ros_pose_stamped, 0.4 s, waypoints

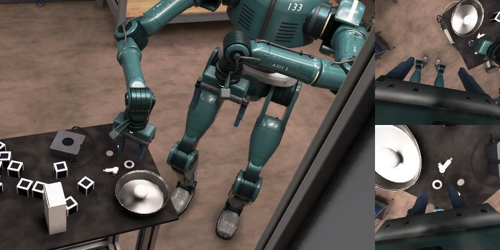R 543 -209 60, 0 -1 -100, 0 -100 1, 49. L 481 -12 276, 0 0 -100, 0 -100 0, 110. Camera 1404 130 1076, -71 -16 -68, -38 91 18
right_pose: {position: {x: 0.5429, y: -0.2092, z: 0.0605}, orientation: {x: 1.000, y: 0.002, z: 0.000, w: 0.004}}
right_gripper: {position: 0.0488}
left_pose: {position: {x: 0.4805, y: -0.0122, z: 0.2761}, orientation: {x: 1.000, y: 0.000, z: 0.000, w: 0.000}}
left_gripper: {position: 0.1100}

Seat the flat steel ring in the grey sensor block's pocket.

right_pose: {position: {x: 0.5425, y: -0.2096, z: 0.0559}, orientation: {x: 1.000, y: 0.002, z: 0.000, w: 0.004}}
left_pose: {position: {x: 0.4805, y: -0.0121, z: 0.2760}, orientation: {x: 1.000, y: 0.000, z: 0.000, w: 0.000}}
